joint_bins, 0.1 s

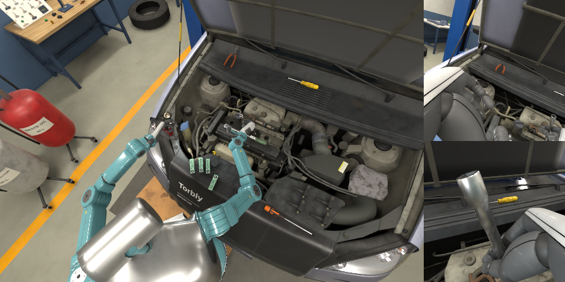R joints 20 43 0 79 -27 -50 127, 570 -655 943, 80 -30 -51, -13 -93 33, 0, tips 13 41 124, 18 50 125, 6 45 63. L joints 85 -1 -65 76 61 -40 80, 532 -236 1167, -21 -86 -46, -96 27 -7, 18, tips 18 -24 107, 17 -70 108, 7 -43 74. Torso joints 303. Base. Camera -35 -241 2006, 46 -13 -88, -38 -92 -7

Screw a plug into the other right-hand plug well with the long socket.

151 127 122 100 136 136 116 0 128 128 128 128 128 128 128 128 128 128 128 128 128 128 128 128 48 128 128 128 128 128 128 128 128 128 128 128 128 128
